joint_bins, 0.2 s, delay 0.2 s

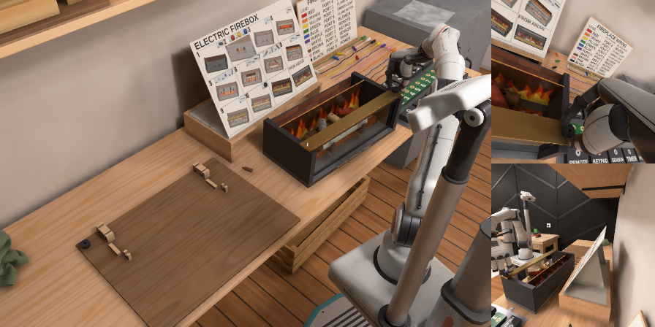R joints 50 20 81 12 60 -65, 563 -437 198, 0 1 -100, 98 -22 0, 0, tips 4 50 177, 38 80 179, 10 63 99, -14 59 88, -31 58 79. Torso joints 411. Base. Camera -391 853 1199, 62 -40 -68, -54 -84 0

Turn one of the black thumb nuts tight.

128 128 128 128 128 128 0 132 127 127 125 129 128 128 128 128 128 128 128 128 128 128 128 128 128 128
